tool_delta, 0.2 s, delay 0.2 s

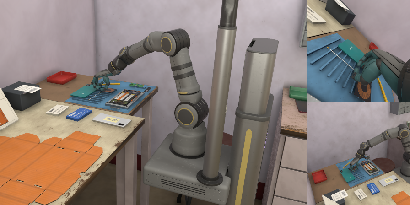R -228 563 1453, -14 99 -5, -93 -11 36, 1, tips 15 29 90, 16 50 92, 5 36 62. Base. Camera 581, 1 39 92, 100 -3 0

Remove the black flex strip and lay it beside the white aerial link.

R489449487500498500503t499498500i499502500m500500500 B500500500
